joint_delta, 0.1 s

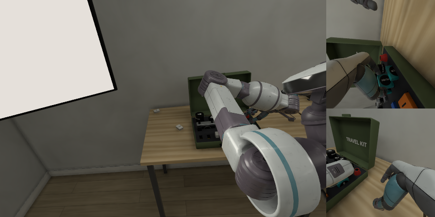R joints 76 82 -44 119 87 -48 35, 656 -330 926, -4 44 -90, 99 13 1, 40, tips 22 16 153, 21 99 155, 9 54 93. L joints 133 -2 -111 105 55 -115 74, 648 -100 898, 15 78 -61, -98 18 -2, 28, tips 22 -25 153, 22 -92 155, 9 -56 79. Torso joints 347. Base. Camera -223 477 1601, 86 -6 -51, -15 -98 -14

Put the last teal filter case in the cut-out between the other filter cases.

R500500500500500500500499t500500500i500501500m500500499 L496499497499497501502485t502482497i503519497m500501501 B500500500
